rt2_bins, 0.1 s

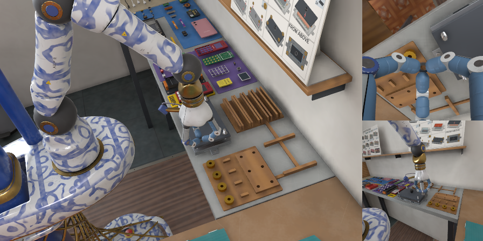R 403 -144 936, -1 -2 -100, 92 39 -1, 10, tips 0 -12 133, 11 7 132, -12 6 133. Base. Camera 189 -841 1695, 18 72 -68, 91 -38 -17

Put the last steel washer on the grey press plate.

0 128 134 123 128 128 128 255 128 128 128 128 128 128 128 128 128 128 128 128
